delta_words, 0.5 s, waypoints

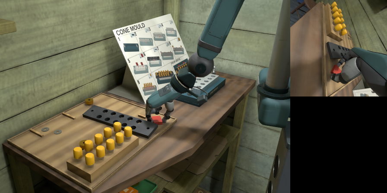R 45 490 824, -5 96 27, -99 0 -16, 16, tips 15 25 125, 15 68 126, 7 43 74. Base. Camera 515, 0 44 90, 100 -1 0

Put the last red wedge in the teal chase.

R down 1 away 1 tipaway 0 close 16t501514497i502485496m500500498 B500500500
